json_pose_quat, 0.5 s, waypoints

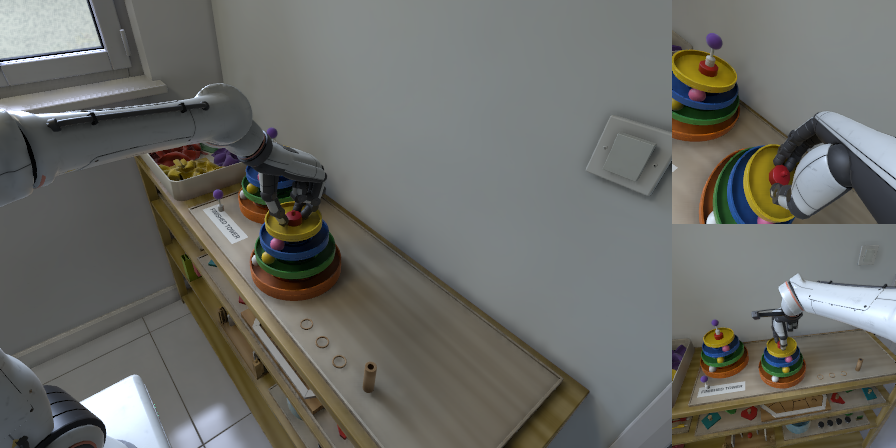R 568 181 167, 1 0 -100, 100 5 1, 27, tips 18 42 176, 34 88 178, 9 91 178, -15 61 80, -31 59 72. Base. Camera 215 -412 663, 49 62 -61, 79 -61 2
{"arm": {"position": [0.568, 0.181, 0.167], "rotation": [0.004, 0.690, 0.723, 0.003], "gripper": 0.027, "thumb": [0.018, 0.042, 0.176], "index": [0.034, 0.088, 0.178], "middle": [0.009, 0.091, 0.178], "ring": [-0.015, 0.061, 0.080], "little": [-0.031, 0.059, 0.072]}, "base": [0.000, 0.000, 0.000]}

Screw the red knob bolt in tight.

{"arm": {"position": [0.568, 0.182, 0.163], "rotation": [0.004, 0.722, 0.692, 0.003], "gripper": 0.012, "thumb": [0.026, 0.066, 0.169], "index": [0.032, 0.079, 0.175], "middle": [0.008, 0.080, 0.174], "ring": [-0.014, 0.061, 0.079], "little": [-0.030, 0.059, 0.072]}}
